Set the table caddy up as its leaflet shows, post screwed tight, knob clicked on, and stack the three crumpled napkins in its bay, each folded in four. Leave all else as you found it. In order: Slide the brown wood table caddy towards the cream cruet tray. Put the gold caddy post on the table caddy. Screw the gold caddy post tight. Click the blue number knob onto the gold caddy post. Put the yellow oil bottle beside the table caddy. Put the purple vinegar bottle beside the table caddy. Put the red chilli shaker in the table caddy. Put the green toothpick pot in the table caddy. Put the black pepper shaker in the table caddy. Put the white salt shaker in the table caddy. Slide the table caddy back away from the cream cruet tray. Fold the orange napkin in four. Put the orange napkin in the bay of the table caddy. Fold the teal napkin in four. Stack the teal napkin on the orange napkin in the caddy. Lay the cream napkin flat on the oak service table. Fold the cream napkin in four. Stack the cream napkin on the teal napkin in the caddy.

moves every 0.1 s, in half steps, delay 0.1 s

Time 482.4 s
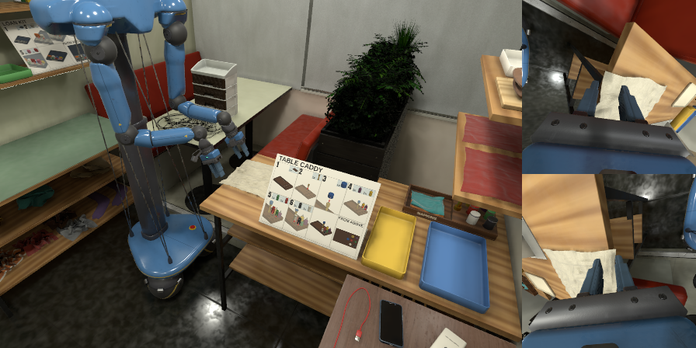C534 R456720565543587476424549542032e355663561 L484720614547587486584451477038e389662662

R484508511485500470500 L485506514489516469500
R484514509484500471500 L485510514489516471500
R485518508484500471500 L487516513487516470500
R489520507484500471500 L491518508487516470500
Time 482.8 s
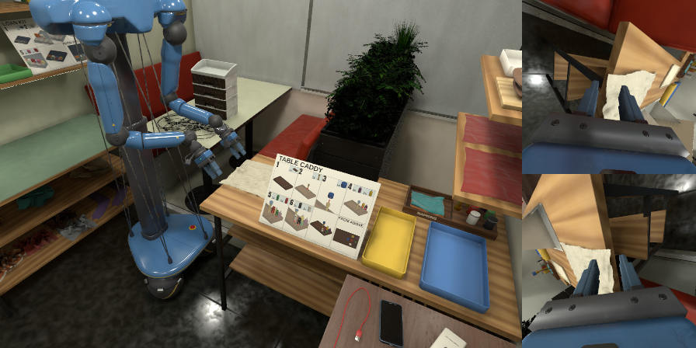C534 R453722567561571466438570534038e345663558 L480722617563573473567432472038e376659668

R495522503487500477500 L494520504488512473500
R500522500490500480500 L498520499489510477500
R507520498491500482500 L505518497492508480500
R513518494494500487500 L514518496492504485500
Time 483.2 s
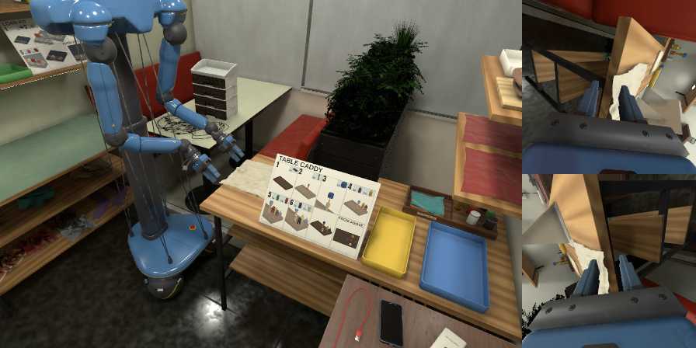C534 R452728567574554459453584526038e345663557 L479727618573555460549417473038e370658667

R518516489494500492500 L518518491494500487500
R526510486 L526514486
R531502483499500497500 L534506482
R522500486 L525500487
